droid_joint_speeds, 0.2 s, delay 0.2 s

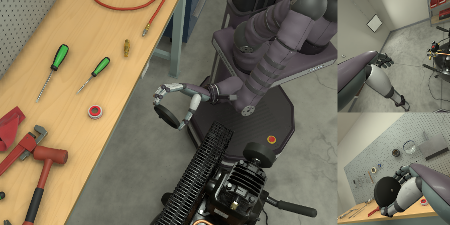R joints -50 36 -94 140 67 -70 43, 270 -611 237, 40 -90 -16, -74 -42 53, 93, tips 15 -9 140, 21 99 141, 4 98 140, -12 93 136, -27 96 121. L joints -51 24 13 67 -47 88 57, 481 -95 470, 0 0 -100, -100 0 0, 114, tips 15 24 137, 21 -109 141, 4 -109 141, -13 -110 136, -28 -111 118. Torso joints 514. Camera 787 -885 1345, -42 22 -88, 41 91 3

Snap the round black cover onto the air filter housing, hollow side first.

[-0.47, 0.12, 0.31, -0.03, 0.61, -0.23, 0.10, 0.32, 0.000, 0.000, 0.000, 0.000, 0.000, 0.000, 0.000, 0.000, 0.000, 0.000, 0.000, 0.000, 0.000, 0.000, 0.000, 0.00, 0.00, 0.00, 0.00, 0.00, 0.00, 0.00, 0.00, 0.000, 0.000, 0.000, 0.000, 0.000, 0.000, 0.000, 0.000, 0.000, 0.000, 0.000, 0.000, 0.000, 0.000, 0.000, 0.001]
